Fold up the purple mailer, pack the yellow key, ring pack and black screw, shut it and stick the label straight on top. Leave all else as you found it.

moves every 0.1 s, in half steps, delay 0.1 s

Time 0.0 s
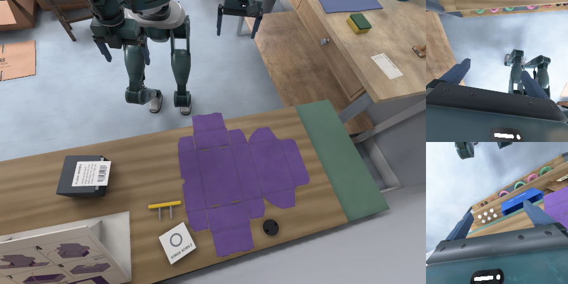C567 R443625371499600500600501496110e373582392 L532620403501600499400501504110e567575469

hold
E490504
E467512
E442521
E430525
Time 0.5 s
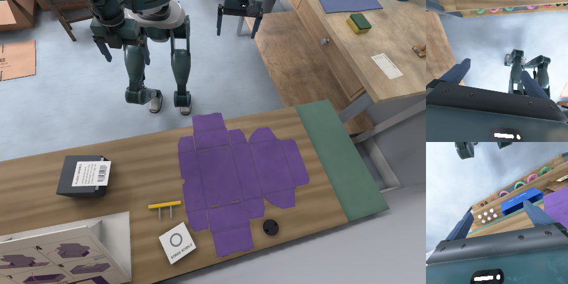C567 R443625371499600500600501496110e373582391 L532620403501600499400501504110e567575469

E441521
hold
hold
hold
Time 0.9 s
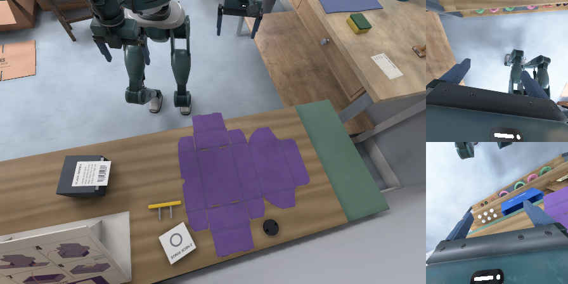C567 R443625371499600500600501496110e373582391 L532620403501600499400501504110e567575469

hold
hold
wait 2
R474518480498472491460 L500500500500500500460
R447536462495444485460 L500500500500500500460
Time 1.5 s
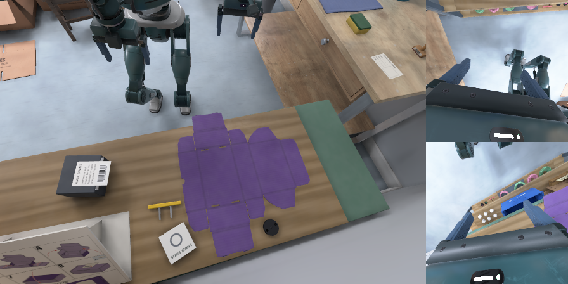C567 R443625370500600499600500498110e373582392 L532620403501600499400501504110e567575469

R436544455494434480460 L498500500500500500460
R438542456492432482460 L500500500500500500460
R440542456489434483460e429548517 L500500500500500500460
R438542456487434483460e436542521 L500500500500500500460
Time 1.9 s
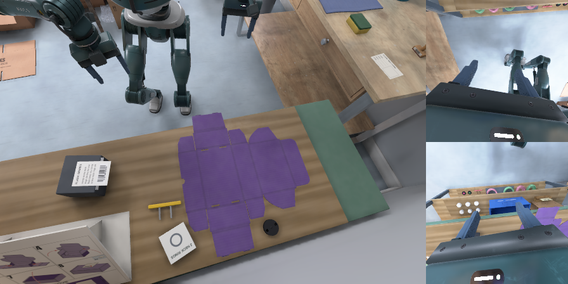C567 R429634360514599498588488547074e357593392 L532620403501600499400501504076e567575469

R438542456483434482465 L500500500500500500460
R438540456481436482500 L500500500500500500460
R438540456479436483500 L500500500500500500460
R438542456477436485500 L500500500500500500460
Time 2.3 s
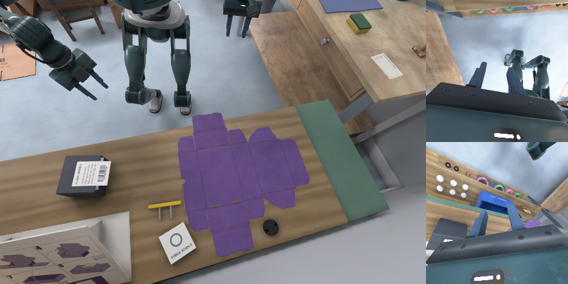C567 R415644351529596497553486584038e343603398 L532620403501600499400501504040e567575469

R438540456473438484500 L500500500500500500464
R441538459473442484500e470532524
R463524473484464490500
hold
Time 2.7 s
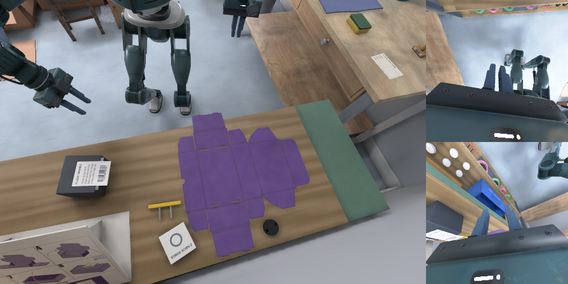C567 R404652343541591497514497599035e336612403 L532620403500600499400500504009e567575469

R502500500498498502500
hold
hold
hold
L502500498
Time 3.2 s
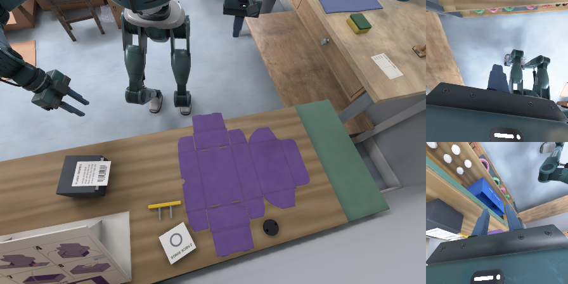C567 R402652342542591496509500600035e335612403 L532620403500600499400501504000e567575469

L506504491499498504500
L510508482496494509500e511528494
L514512472495492513500e517542489
L518518465495492515500e518550483
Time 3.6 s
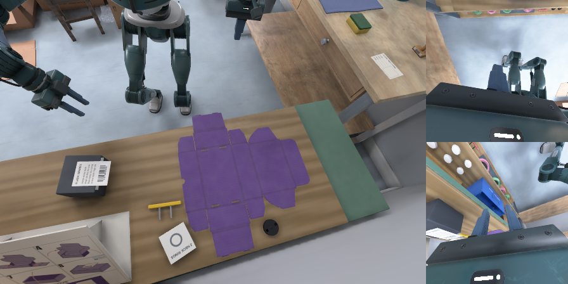C567 R402652342542591496509500600035e335612403 L534621401496600497400496501000e568578469

L520526457494492517500e519560478
L519534449496492520500e519568467
L516542438497492522500e516574454
L507550430498494520500e511574441
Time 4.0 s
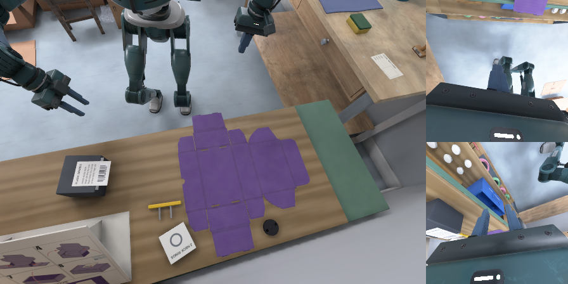C567 R402652342542591496509500600035e335612403 L538628390481598493402481495000e572591464

L498556424500496516500
Re498500500 L487560419503498513500e495566421
L473564416504502509500e485560409
L461558414503506503500e476544405
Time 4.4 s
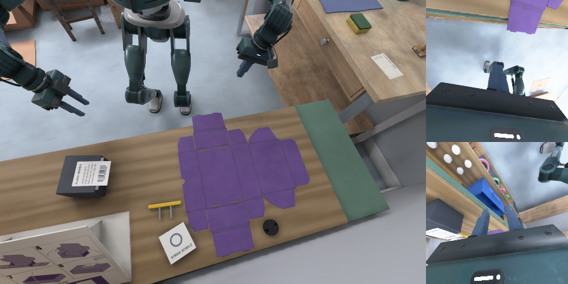C567 R402652342542591496509500600035e335612403 L537640373469595495405469493000e573607449

L455554414505508495500e466530401
L451546416505510489500e460516403
L450536421501512484500e455504408
L452524428500512482500e451488414
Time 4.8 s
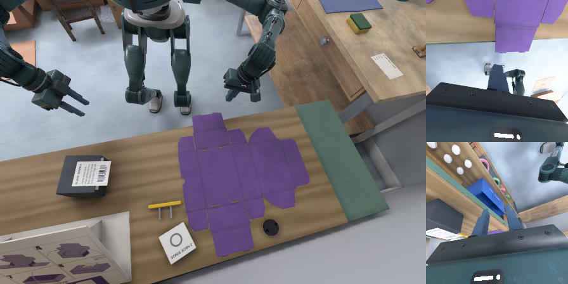C567 R402652342542591496509500600035e335613403 L527652355473596501404473498000e566614427

L459514434498510479500e452482428
L466506441497508477500e452480436
L474500449497508477500e455476445
L480494459496506481500e462474457
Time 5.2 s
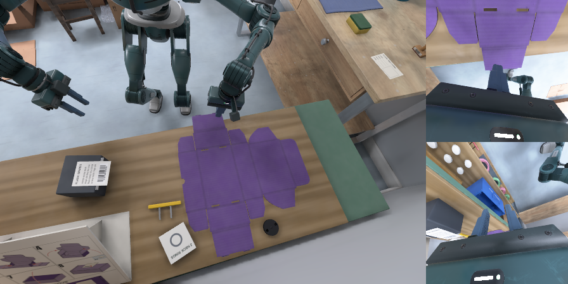C567 R402653342542591496509500600035e335612403 L519655341488599502401488505000e555611409

L486492468495504485500e471478471
L493494478496504489500e480484479
L497496487497502493500e488492491
hold
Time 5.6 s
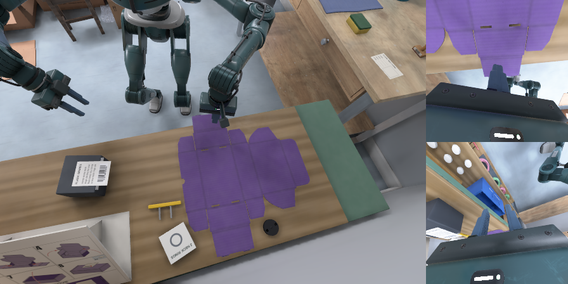C567 R402652342542591496509500600035e335612403 L516653335499600501400499509000e548606402

hold
hold
B502502501
B507506505
B514512510
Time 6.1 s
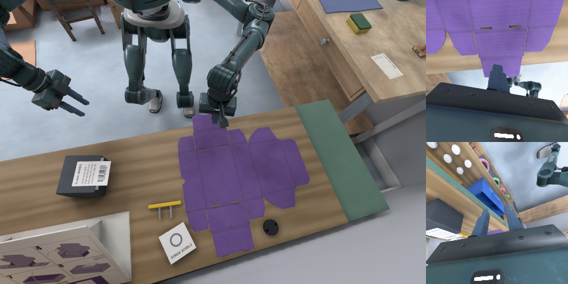C567 R402652341542591496509500600035e336613403 L517653334500600500400500509000e548606402

B521517515
B527523520
B532527524
B535531527
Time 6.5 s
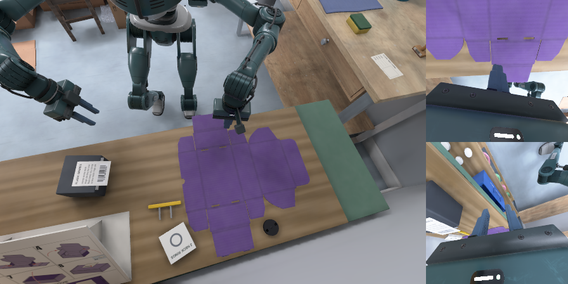C567 R415652331542591498504500600035e346613390 L530653329500600500400500504000e558606398

L500500500 B539534529
B541536530
B542537531
B541536531
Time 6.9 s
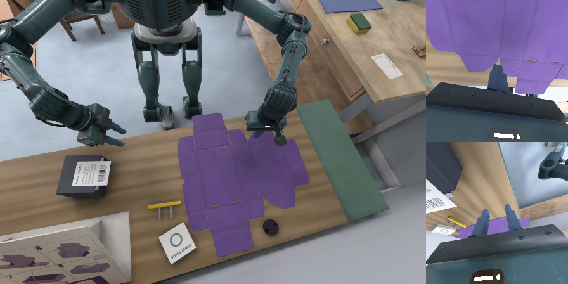C567 R442652312542591502496500600035e368613364 L556653320500600500400500496000e579606391

B539534530
B537532528
B534529525
B529526521
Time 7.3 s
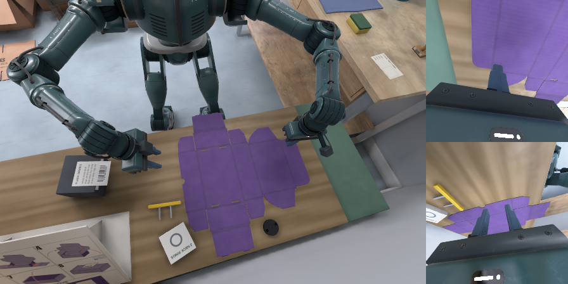C567 R472653295541591506486500599035e393613340 L585653314500600500401500486000e601606386

B523521517
B518515513
B511509509
hold
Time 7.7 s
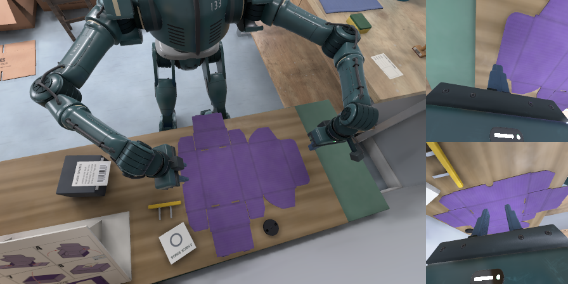C567 R491652286541591508481500598035e410613327 L603653311499600500402499481000e614606384

hold
hold
hold
hold
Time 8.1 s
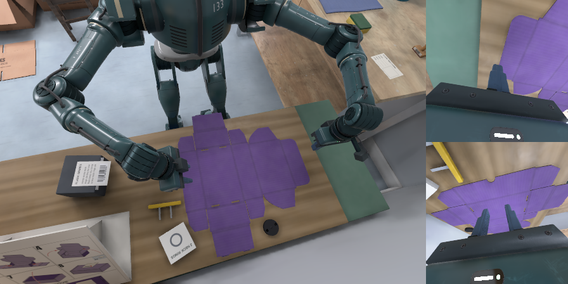C567 R493652286541591508480500598035e411613326 L604653311500600500402500480000e616606384

hold
hold
R550500514 L498514504
R599502527 L499526506
R620502531 L502522505
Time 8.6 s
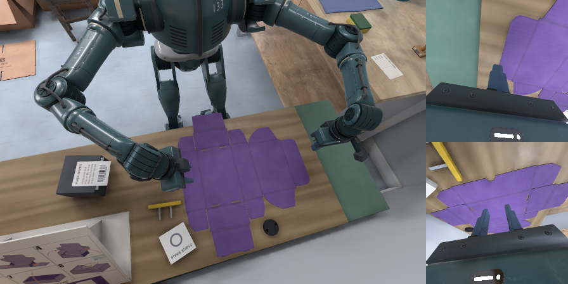C567 R497652287541591508480500598035e414613325 L604654311500600500402500480000e616606385

R615500531e585494483
R612500532e589492487
R615500531e591496495
R615500531e600496500
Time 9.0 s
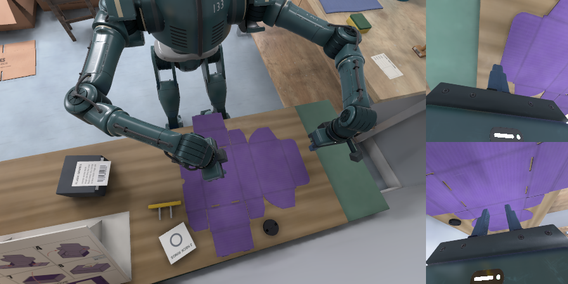C567 R523653293541591508480500598035e433612321 L604657312500600500402500480000e616608385

R615502531e601490507
R613502530
R607500529
R566498518
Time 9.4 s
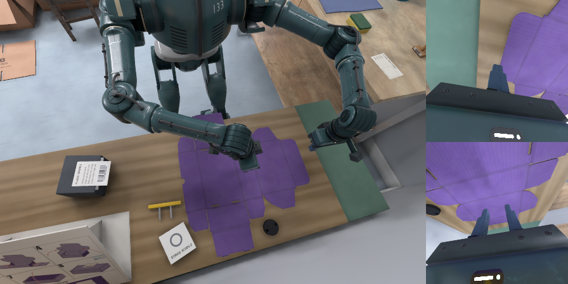C567 R548653300541591508480500598035e456611322 L604657312500600500402500480000e616608385

hold
R499500497
R500500500501500498500
hold
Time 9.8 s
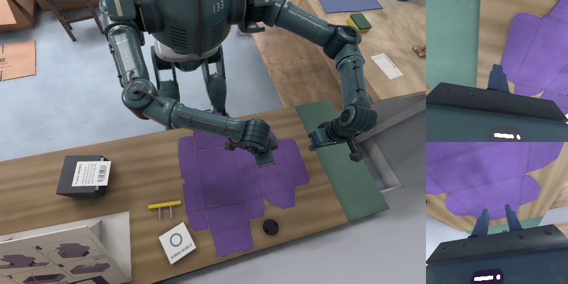C567 R557653302541591508480500598035e465610325 L604657312500600500402500480000e616608385

R498508499 L500506500
R493546496 L501540498
R488586493 L504572497
R490590492 L503572499
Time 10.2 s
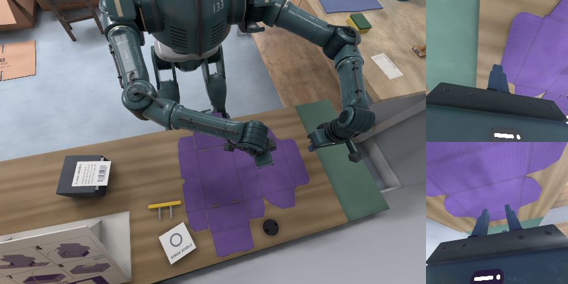C567 R557655302542591508480500598035e464613325 L604658312500600500402500480000e616609385

R495570497e497530505 L500552500
R499538502 L499528502
R500512500 L500510500
hold
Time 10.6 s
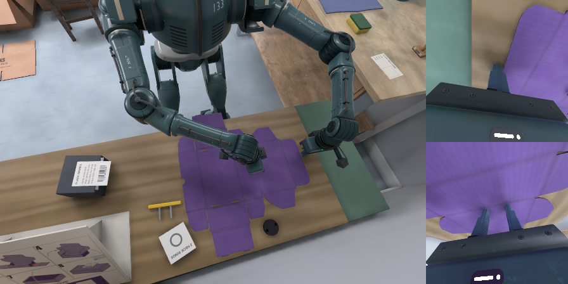C567 R555671302542590508480500598035e463620326 L605672312500600500402500480000e616614385

hold
R502514501 L492506498
R502518501 L483508493
L479508493
L481504494
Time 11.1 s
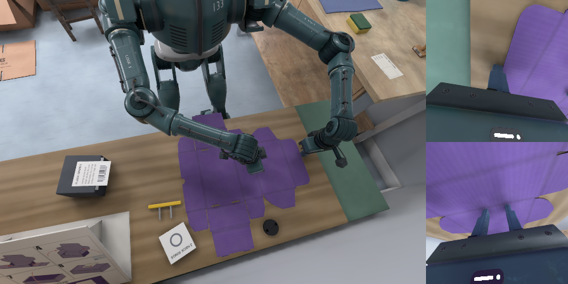C567 R555671302542590508480500598035e463620326 L604672311500600500402500480000e615614385

L481496494
L481488494
L481474494
L476468494
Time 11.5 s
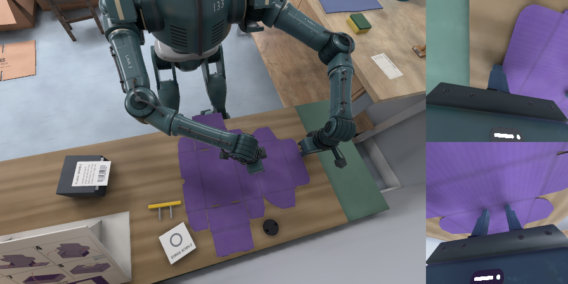C567 R555671302542591508480500598035e463620326 L604671311502600500402502479000e615613384

L468464492
L462462491
R504520500 L449462488e491482484
L440468485499504506500e489482483
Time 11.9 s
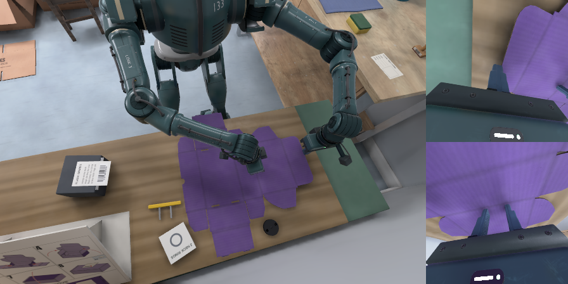C567 R555671301541591508480500598035e463620326 L602663311503600500402503479000e615611384

L441480486
L446498486
L446510486
L449516488
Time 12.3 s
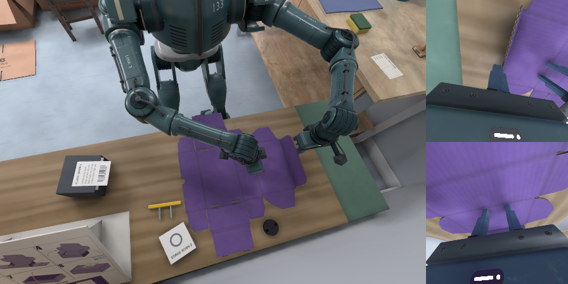C567 R555671301542591508480500598035e463620326 L592657309502600500402502480000e612608379

L448520490
L450526491
L469520494
L492508498
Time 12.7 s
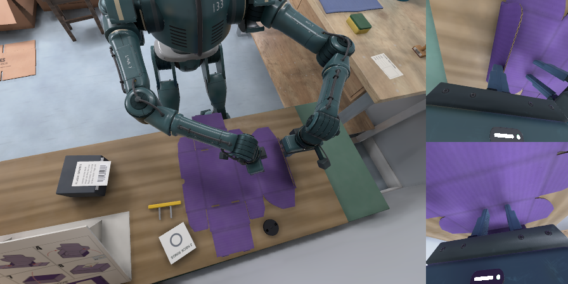C567 R555671301542590508480500598035e463620326 L580660306501600499402501480000e609610375

L515490501
R504516502 L534478505
R504504502 L546474507
R500486500 L551474507
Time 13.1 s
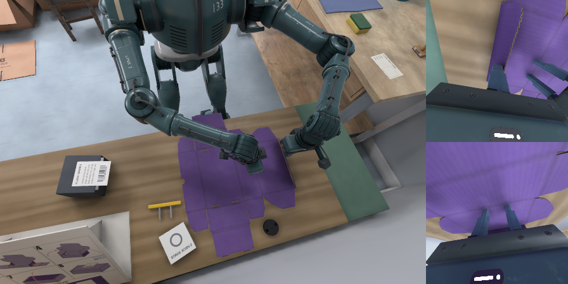C567 R555671301542591508480500598035e463620326 L583659307501600500402500480000e610609376

R486450497 L548472508
R469424494 L541470509e513480514
R475446495 L525478505
L511494501
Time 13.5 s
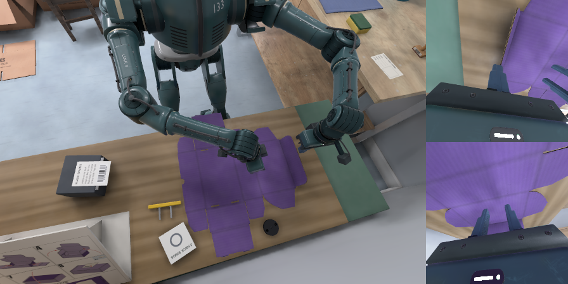C567 R552662301542591508480500598035e459616324 L593652309500600500402500481000e613606380

R500500500
hold
hold
hold
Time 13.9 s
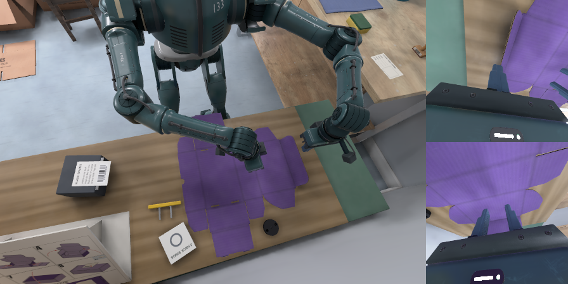C567 R551660301541591508480500598035e458615323 L594652309500600500402500481000e613605381

hold
hold
L498502499
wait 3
R481482485489484503465 L496500500500500500540
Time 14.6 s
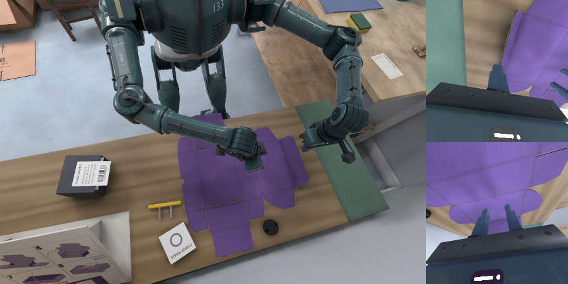C567 R551660301541591508480500598035e458615323 L594652309500600500402500481000e613606381

R459466471481468506500 L489500499500500500540
R447460464477462508500e475464491 L485500499500500500540
R448466462479462509500 L486500497500500500535
R448472462479462509500 L486500497
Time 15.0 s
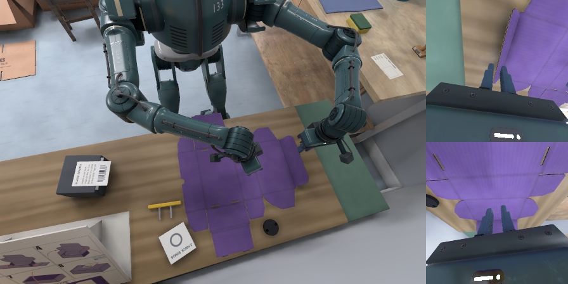C567 R543654295537593505462510592014e455610322 L592652309500600500402500481020e613606380

R442478459479460509500 L486504497
R441486458481460510500 L492528498
R442490457484462509500 L498552499500500500474
R442494457483460511500 L492556498
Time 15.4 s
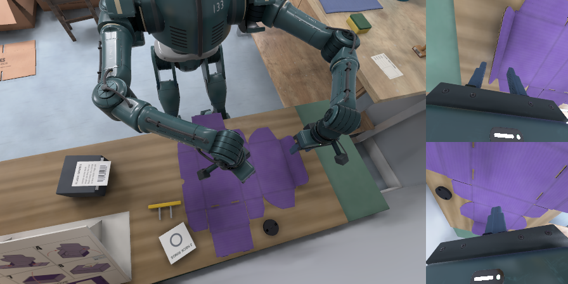C567 R531649287529596501435519574000e449606321 L590654308500600500402500480046e612607379

R441498458483460511500e473484499 L483546498500500500460
R439498457484460512500 L479526497500500500465
R440498456484460512500 L479512497
R442498457486460513500 L488502498
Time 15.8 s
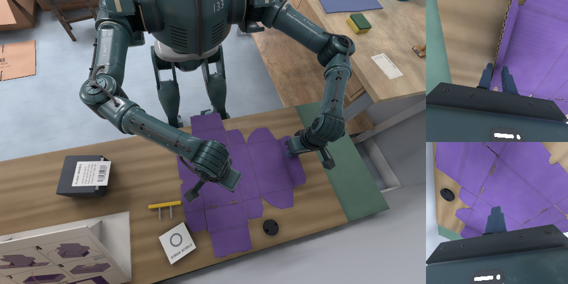C567 R518647277522598497415520548000e444603321 L587664308500600500402500480017e611611378

R440498456486460513500 L501502498500502500500
R442498457486460513500 L522502498500512500500
R439498457488460514500 L541500493501526498500
R441498458490458515500 L549500481501544498500
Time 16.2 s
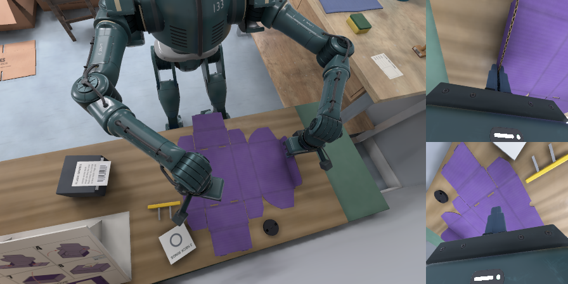C567 R506647269515599493404516522000e440602320 L586664307500600500402500482002e611611378

R442496457490458515500 L542500468501558498500
R442496457490460515500 L513500452501564498500e467492461
R444498460491462516500 L484500439501564498500e448490444
R466500475495476509500 L451500427501562498500e427492433
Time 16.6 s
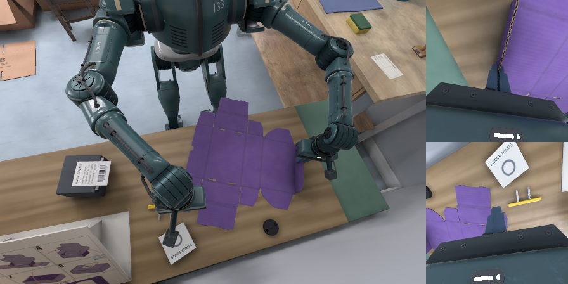C567 R491646259506599488401504486000e438600320 L594664300500600500403500524002e607610374

R489500492 L430500423499558497500e411496426
L416500424497554496500e400494429
L411500429496548495500
L407498433490544490500
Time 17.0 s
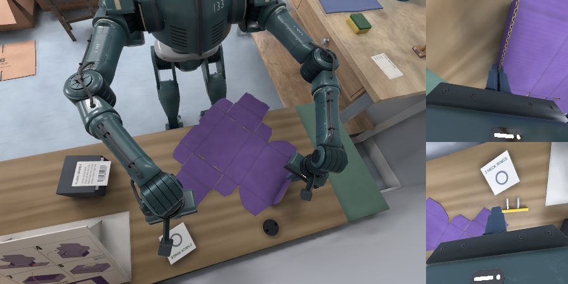C567 R487646255504599487403500476000e438600321 L581664284500600500423500563002e589609359

L403498440482540483500
L401500443476538482500
L400500445474540486500
L401502448474540488500
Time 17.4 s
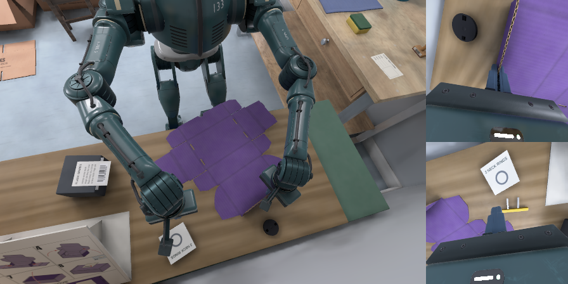C567 R487646255504599487403500476000e438600321 L561664271508599487447515583002e571609351

L405502453476538489500e445502488
L422502464479530493500e463498493
L445500475484520496500
L474502488492510498500
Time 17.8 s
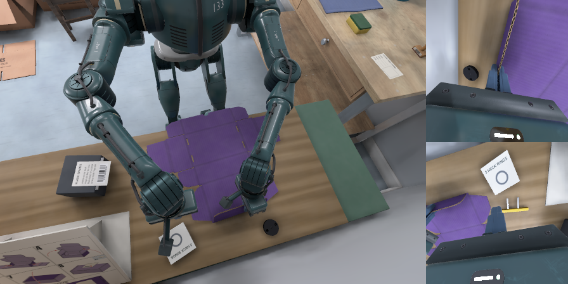C567 R487646255504599487403500476000e438599321 L543664261510595470471532590002e561609349

L491502495496504498540
L501500498498500499540
L500498500500500500540
L500500500500500500540
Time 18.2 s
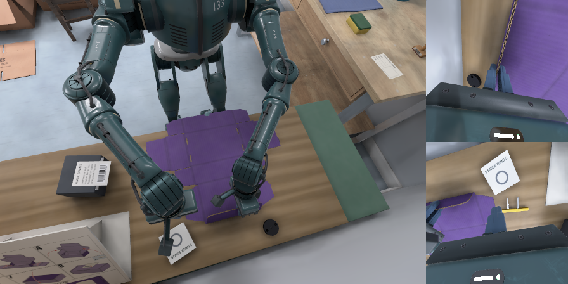C567 R487646255504599487403500476000e438599320 L538664259509593464478537590012e559610349

L500500500500500500537
hold
hold
hold
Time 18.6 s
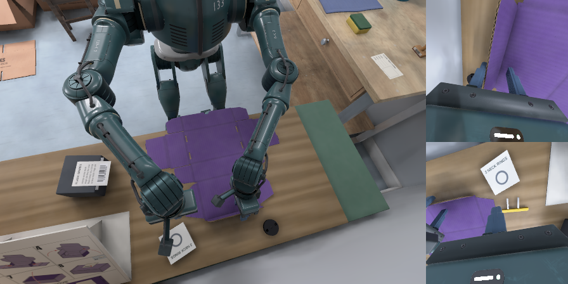C567 R487646255504599487403500476000e438599320 L538664259509593464478537590048e559610349

hold
hold
L500498500
L500488504
L499476511
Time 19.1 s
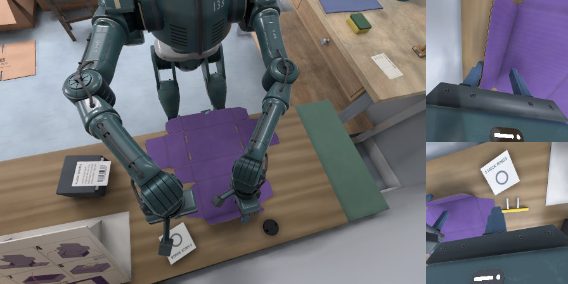C567 R487646255504599487403500476000e438599320 L538664259509593464478537590058e559609349

L496452520
L499438527501504498460
L521458525508526490460
L543492521514550483460
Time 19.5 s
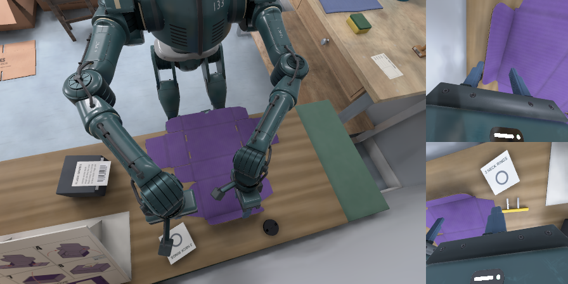C567 R487646255504599487403500476000e438599320 L537656262509593463478538590056e566605350

L556508519518562480460
Re499500502 L555510521517564482466e537496511
L556510519514566483500e537492511
L556508519516566484500e531500510
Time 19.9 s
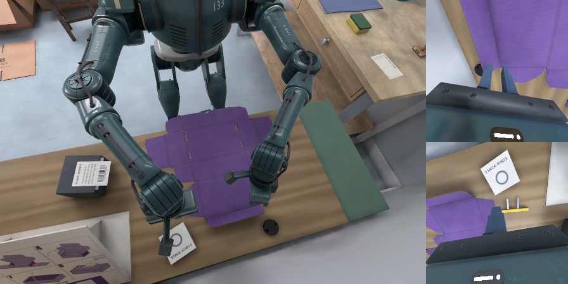C567 R487646255504599487403500476000e438599321 L548654267507595471524527593016e574604352

L554506518515566485500e527502508
L556508519515566485500
L556508519514566487500
R500508500 L556508519513568489500
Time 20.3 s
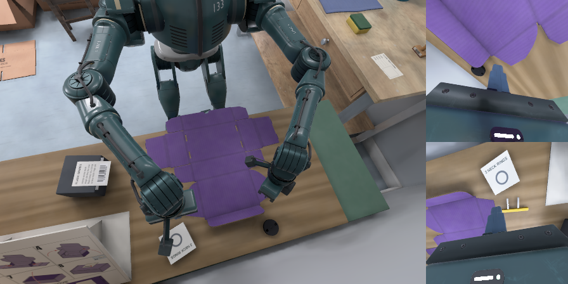C567 R487646255504599487403500476000e438599321 L560656272505597478569512571000e581604355

R500548500 L556508519513568489500
R500584500 L551506519514562492500
R500566500 L531504510509538496500
R500522500 L511502504504514497500
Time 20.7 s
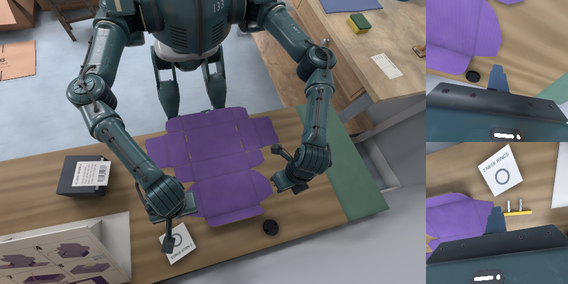C567 R487656255503599487403500476000e437605320 L572657276503599486595501530000e586605357

hold
hold
R491538513508500502500 L501538510504500502500
R483576527514500503500 L505572521508500502500
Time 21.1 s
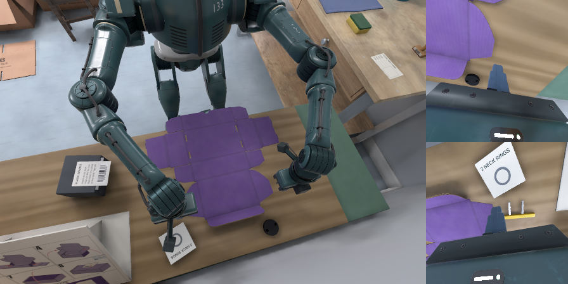C567 R487659255504599487403500476000e437606320 L573658277503599487597500524000e586605357

R487580520511500504500e499532502 L505574516506500501500e504528500
R497556510506500501500e510520499 L497552505504502502500
R511528506 L488526500
R518516505 L481510497500500500500
